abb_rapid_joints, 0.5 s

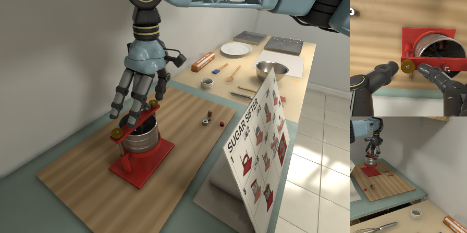R joints 59 84 95 104 -82 93 -41, 705 -99 210, -1 1 -100, 5 100 1, 36, tips 0 -32 176, 30 120 161, 0 27 178, -30 120 161. Torso joints 562. Camera 432 248 510, 38 -67 -64, -87 -50 1
MoveAbsJ [58.5,83.9,94.6,103.9,-82.5,93.0,-41.2], vmax, fine, tool0;
g_MoveTo 35.8;
Set_thumb [0.0,-31.6,175.5];
Set_index [30.3,119.6,161.2];
Set_middle [0.0,27.5,177.8];
Set_ring [-30.3,119.8,161.1];
Set_torso [561.7];

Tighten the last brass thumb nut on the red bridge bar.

MoveAbsJ [58.5,85.0,95.3,104.1,-83.4,94.1,-66.8], vmax, fine, tool0;
g_MoveTo 35.5;
Set_thumb [0.0,-30.9,175.5];
Set_index [30.3,124.2,157.6];
Set_middle [0.0,28.4,177.8];
Set_ring [-30.3,124.0,157.9];
Set_torso [562.6];
